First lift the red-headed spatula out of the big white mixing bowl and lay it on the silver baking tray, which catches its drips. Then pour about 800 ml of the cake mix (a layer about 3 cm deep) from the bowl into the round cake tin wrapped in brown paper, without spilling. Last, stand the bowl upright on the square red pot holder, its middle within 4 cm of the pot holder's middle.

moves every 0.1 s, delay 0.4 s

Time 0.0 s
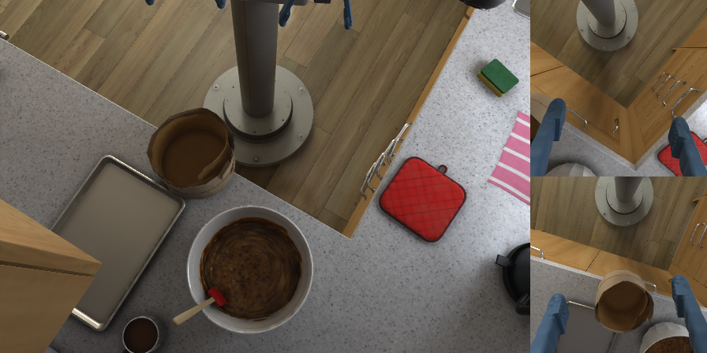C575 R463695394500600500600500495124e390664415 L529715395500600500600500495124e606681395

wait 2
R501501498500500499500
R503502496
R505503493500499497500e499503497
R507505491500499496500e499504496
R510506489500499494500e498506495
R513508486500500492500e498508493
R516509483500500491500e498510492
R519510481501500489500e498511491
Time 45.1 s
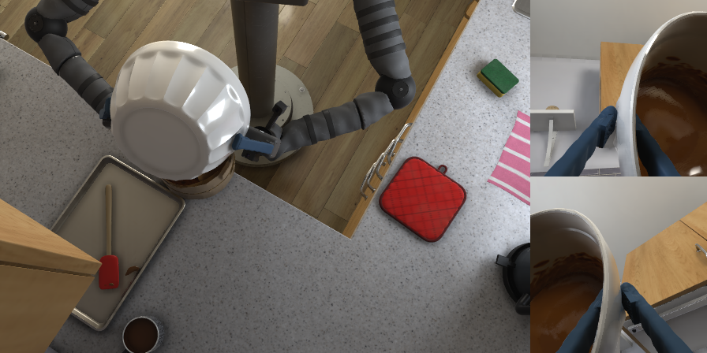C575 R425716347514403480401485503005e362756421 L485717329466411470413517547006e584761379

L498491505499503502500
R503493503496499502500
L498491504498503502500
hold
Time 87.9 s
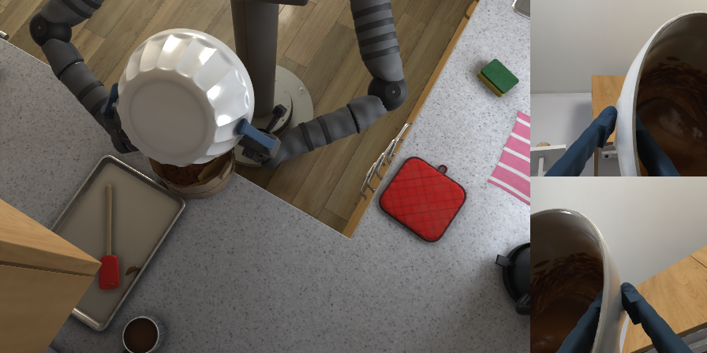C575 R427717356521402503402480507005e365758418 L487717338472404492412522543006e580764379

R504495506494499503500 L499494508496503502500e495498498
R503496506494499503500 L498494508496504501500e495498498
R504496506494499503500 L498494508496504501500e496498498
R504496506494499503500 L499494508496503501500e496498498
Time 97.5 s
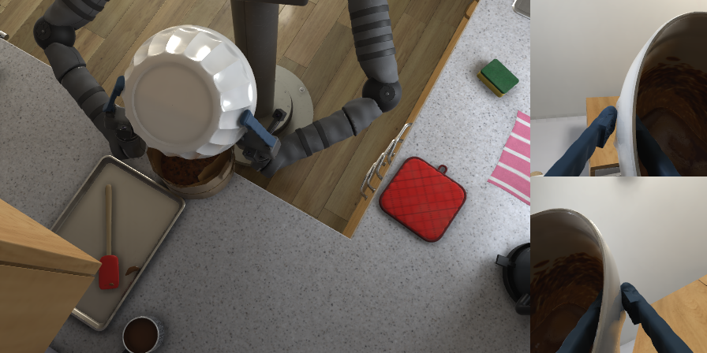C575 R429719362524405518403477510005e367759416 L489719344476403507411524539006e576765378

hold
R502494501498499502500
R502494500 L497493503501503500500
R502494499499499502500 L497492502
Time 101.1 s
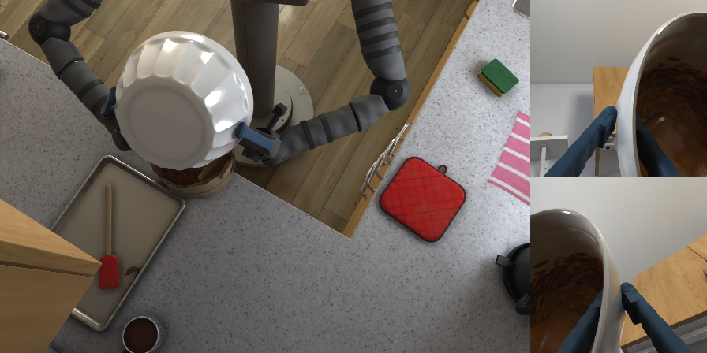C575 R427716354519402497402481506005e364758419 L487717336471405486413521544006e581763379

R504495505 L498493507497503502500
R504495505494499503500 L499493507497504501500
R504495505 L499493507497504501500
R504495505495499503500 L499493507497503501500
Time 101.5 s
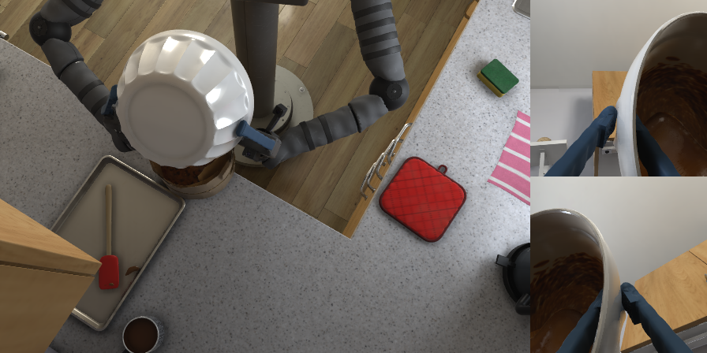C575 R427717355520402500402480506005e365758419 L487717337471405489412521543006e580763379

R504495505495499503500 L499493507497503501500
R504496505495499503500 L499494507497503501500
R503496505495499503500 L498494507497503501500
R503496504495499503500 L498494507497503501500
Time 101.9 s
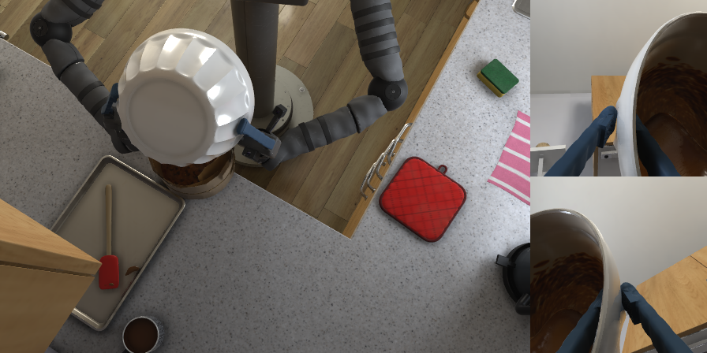C575 R427717356521402503402480507005e365758418 L488717338472404492412522543006e580764379

R503496504495499503500 L498494507497503501500
R504495505494499503500 L499493507497503501500
R504496505 L499493507497504501500
R503496505495499503500e502497495 L498494506497504501500
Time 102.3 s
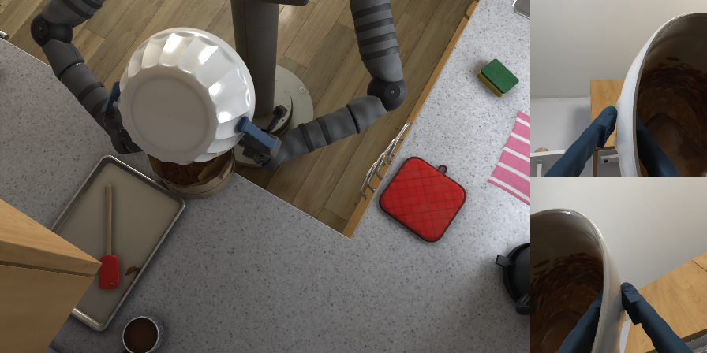C575 R428717357521403506403479508005e365758418 L488718339473404495412522542006e579764379

R503496505495499503500e502497495 L498494507497504501500
R504496505494499503500e502496494 L499494507497503501500
Re503497494 L499494507497503501500
R504496505495499503500 L499494507497503501500
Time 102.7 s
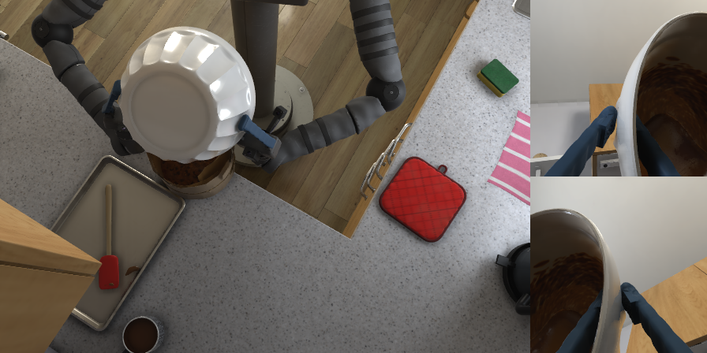C575 R428717358522403509403479508005e366759418 L488718340474404498412523541006e579764379

R503496504495499503500 L498494506497503501500
R503496505495499503500 L498494507497503501500
R503496505495499503500 L498494507497503501500
R504496505495499503500 L499495507497503501500
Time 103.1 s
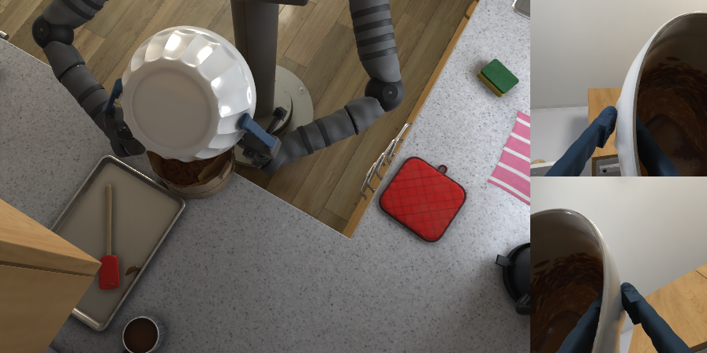C575 R428718360523403512403478509005e366759417 L489718341475403501412524541006e578765379

R504496505495499503500 L498494507497503501500
R504496505495499503500 L498494507497503501500
R504496505495499503500 L499494507497503501500
R504497505495499503500 L499495507497503501500
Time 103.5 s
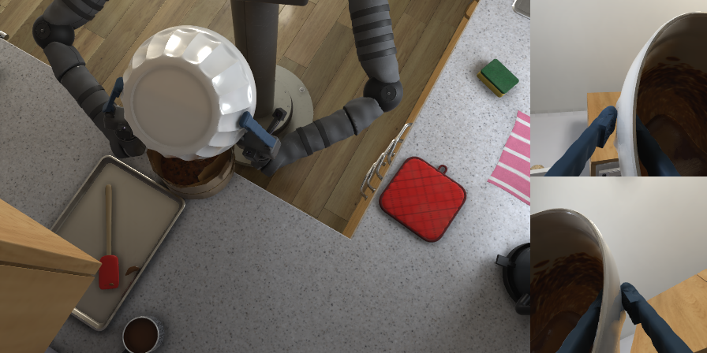C575 R429718361524404515403477509005e366759417 L489718342475403504411524540006e577765379

R504497504495499503500 L498495507497503501500
R503496504495499503500 L498494507497503501500
R503496505495499503500 L498494507497503500500
R504496505495499503500 L498494507497504500500
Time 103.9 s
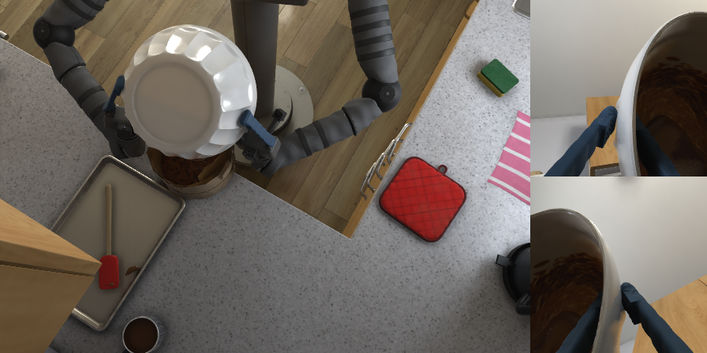C575 R429719362525405518403477510005e367759416 L489719344477403507411524539006e576766379

R504497505495499503500 L499495507497504500500
R504497505495499503500 L499495507497503501500
R503497505495499503500 L498495507497503501500e496497497
R503497505495499503500 L498494507497503501500e496497497
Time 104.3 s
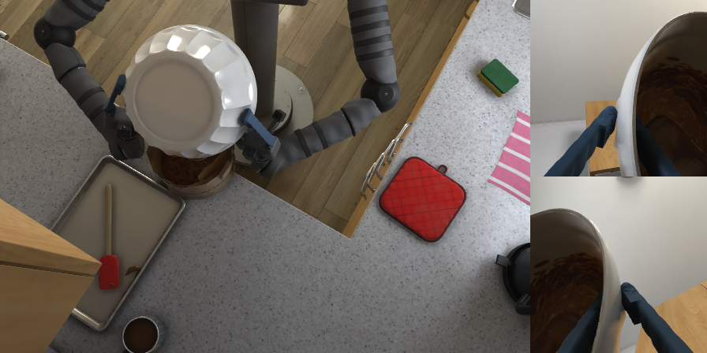C575 R429719363526406521403476511005e367759416 L489719345477403510411525538006e576766379

R503497504495499503500 L498494507497503500500e496496497
R503496504 L498494506497503500500e497497498
R504496503496499503500 L499494505e497497498
R503496503 L498494505e497497498
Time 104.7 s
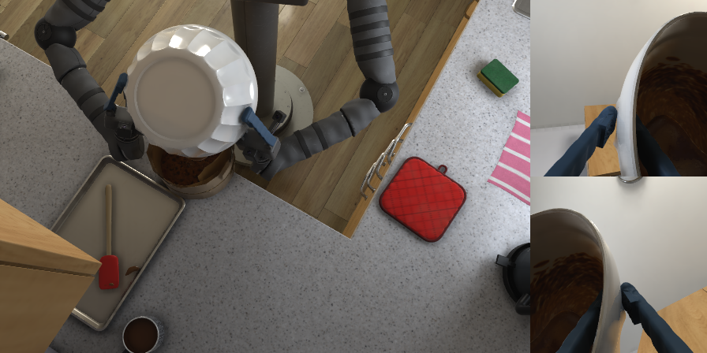C575 R430720364527407524404476512005e367760416 L490720346478403513411525538006e575766379

R503496502497499502500 Le498497498
hold
hold
hold
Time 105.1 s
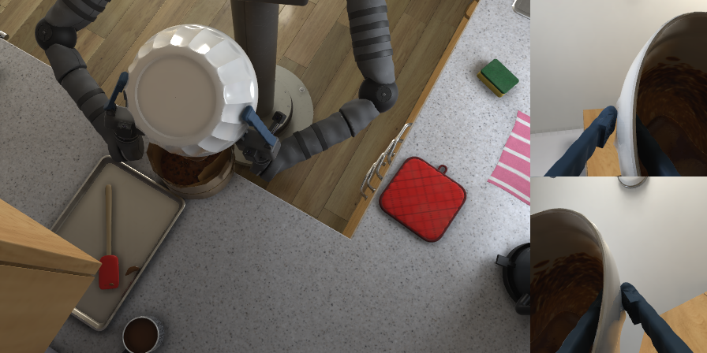C575 R430720365527407526404475512005e368760416 L490720347479403515411526537006e574766378

hold
R502495501498499502500 L497493503
R502494500499499502500 L497493502
R502494499 L497493501501503499500
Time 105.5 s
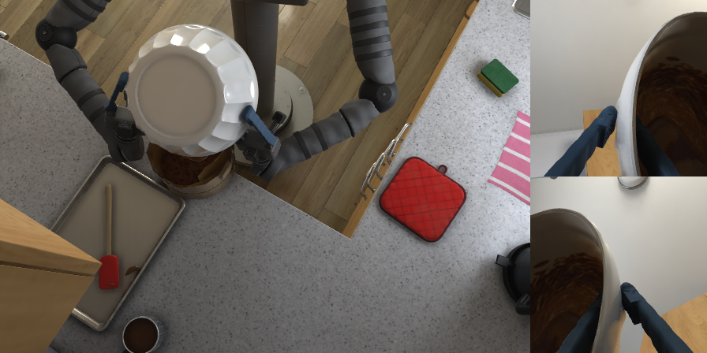C575 R430720365527407527404476512005e368760416 L490720347479404516411526537006e574766378

R502493498500499502500 L497492501502503499500
R502493498500499501500 L497492500502503499500
R501493498501499501500 L496492500503503499500
R501493498 L496492500
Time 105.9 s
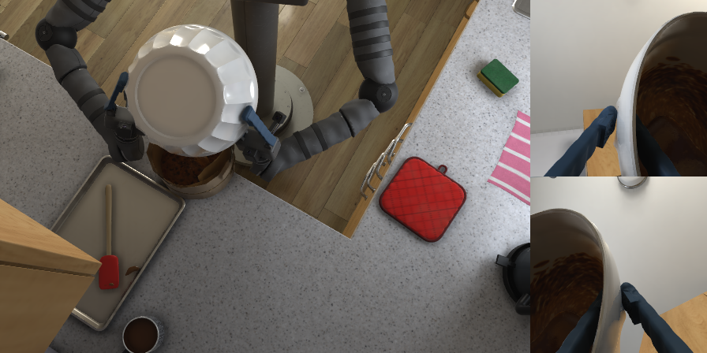C575 R430720365527407526404476512005e368760416 L490720346479403515411526537006e574766378

R501493498500499501500 L496492500503504499500
R502494498500499501500 L496492500
R502493498501499501500 L497492500503504499500
R502493498e500495497 L496492500503503499500e501495498
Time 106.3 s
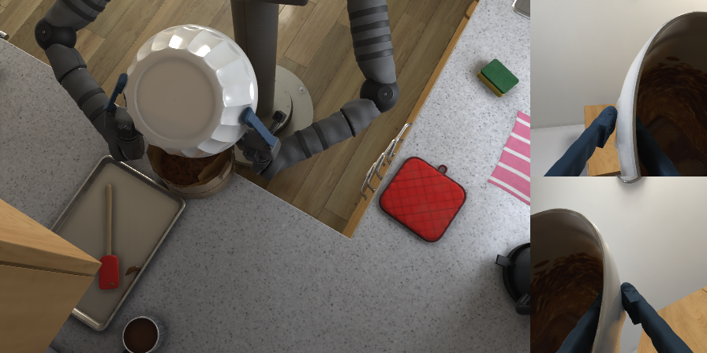C575 R430719364526406523404476511005e367760416 L490720345478403512411525538006e575766378

R501493497501499501500e500495497 L496492500503503499500e501495497
R501493497500499501500e500495496 L496492500502503499500e500495497
R502493498500499501500e500496497 L496492500502503499500e501495498
R502493498500499501500e500496497 L497491500502503499500e501495498
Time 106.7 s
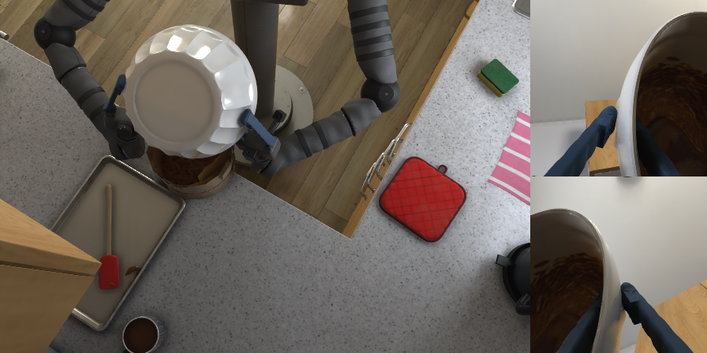C575 R429719363525405520403476511005e367760416 L489719344477403509411525539006e576766379

R502493497500499501500e500496497 L497492500503504499500e501495498
R501494497501499501500e500496497 L496492500e501496498
R501493498e500496498 L496492500503503499500e500496498
R501493498501499501500e499496498 L496492500e500496498
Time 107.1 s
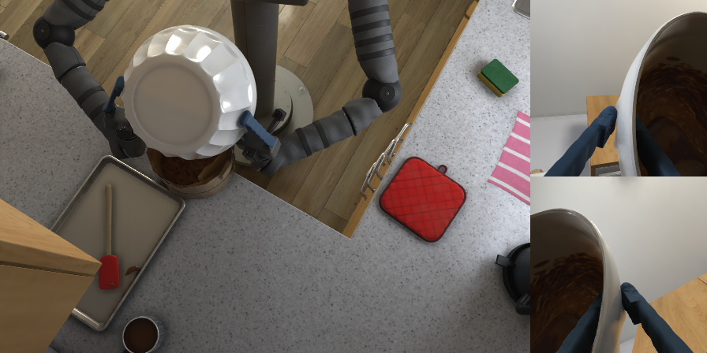C575 R429718361524404517403477510005e367759416 L489719343476403505411524539006e576765378

R502493498e500496498 L497492500503503499500e500496498
R502493498500499501500e500496497 L497493500e500496498
R502493498500499501500e500496498 L496492500502504500500e500496498
R501494498500499501500e500496498 L496492500503504500500e500496498
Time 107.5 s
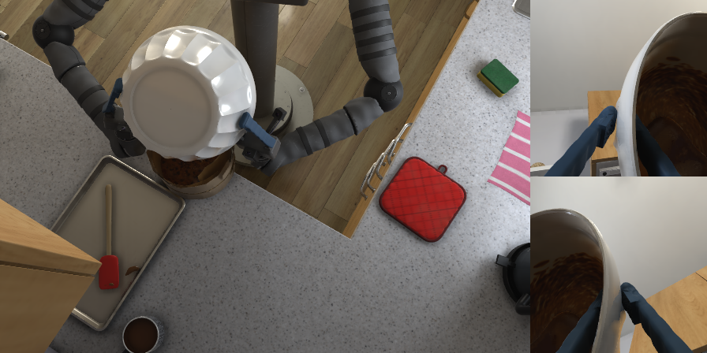C575 R428718360523404513403478509005e366759417 L488718342475403502412524540006e577765378

R501493498500499501500e500496498 L496492500e501496498
R502493498500499501500e500496498 L497492501502503499500e501496498
R502493498500499501500e500496498 L497492500503503499500e501496498
R502494498501499501500e500496498 L496492500e501496498
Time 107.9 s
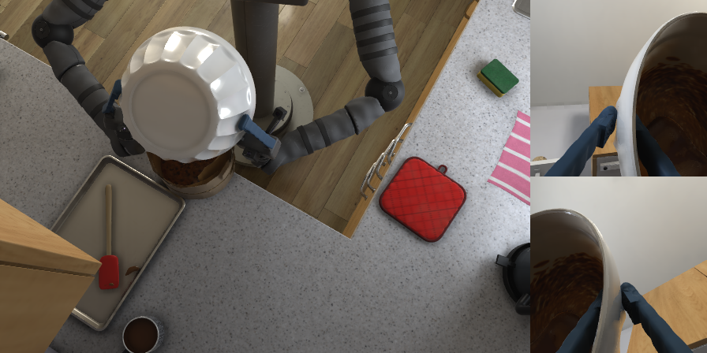C575 R428718358522403510403478508005e366759417 L488718340474403499412523541006e578765378

R502493499e499496498 L496492501503504500500e500496498
R501493498500499501500e500496498 L496492500502503500500e500496498
R501493497500498501500e500496497 L496492500502503500500e500496498
R502494498500499501500e500496497 L496492500503504499500e501496498
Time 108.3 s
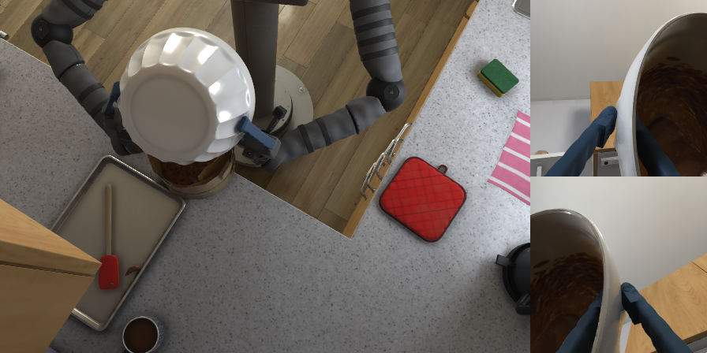C575 R428717357521403507402479508005e366758417 L488717339473404495412522542006e579764379

R502494498500499501500e500496498 L496492500e501496498
R502493498500499501500e500496498 L497493500502504500500e501496498
Re500496497 L497492501501503500500e500496498
Le499496498
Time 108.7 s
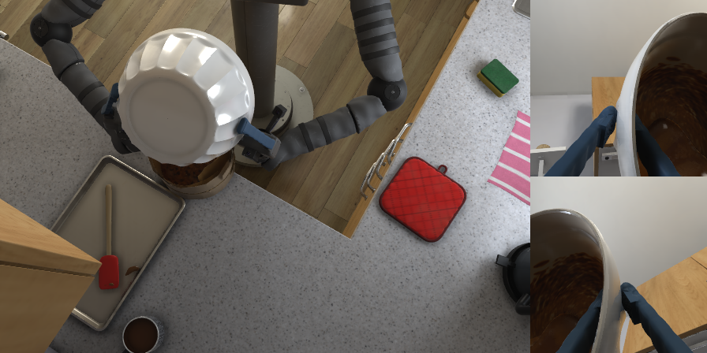C575 R427717356520402503402480507005e365758418 L488717338473404492412522542006e579764379

L497493504
R503495503497499502500 L498493505
R503495504496499502500 L498493506498503501500
R504495505495499503500 L498493507497504501500
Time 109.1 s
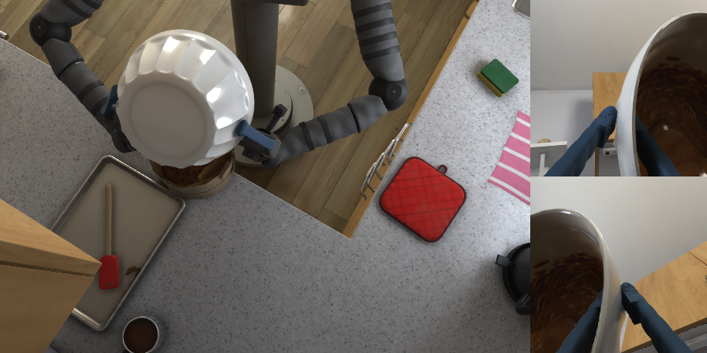C575 R427717355520402500402480506005e365758418 L487717337472405489412521543006e580764379

R503495505494499503500 L498493507496504501500
R504495505494498503500 L499494507497503501500
R504496505 L499494507497503502500
R504496505495499503500 L499494508497503502500
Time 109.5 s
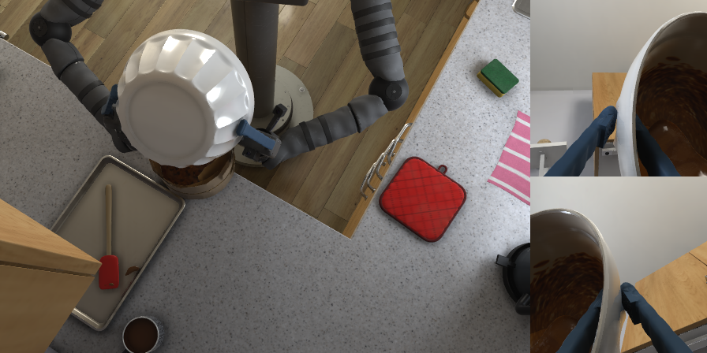C575 R427717355520402501402480507005e365758418 L487717337472405490412521543006e580764379

R504495506494499503500
R504495505 L498494507497503501500
R504496505495499503500 L499494507497503501500
R503496505494499503500 L498494508497503501500
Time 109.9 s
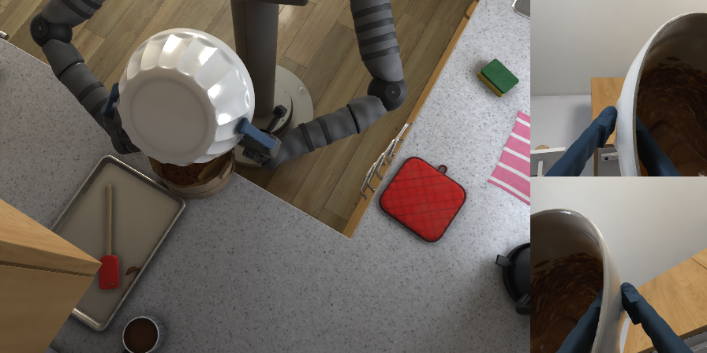C575 R428717357521402505402479507005e365758418 L488717338473404493412522542006e579764379

R503496505 L498494507497503501500
R504496505494499503500 L498494507497504501500
R504496505 L499494507497504501500
R504496505494499503500 L499494507497503501500
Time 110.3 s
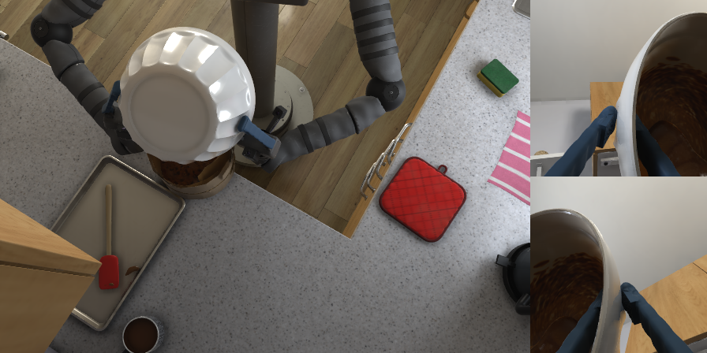C575 R428717358522403508403479508005e365758418 L488718340474404496412522541006e579765379

R503496505 L498495507497503501500
R503496505495499503500 L498495507497503501500
R503497505495499503500 L498495507497503501500e496497497
R504497505494499503500 L499495507497503501500e497496497
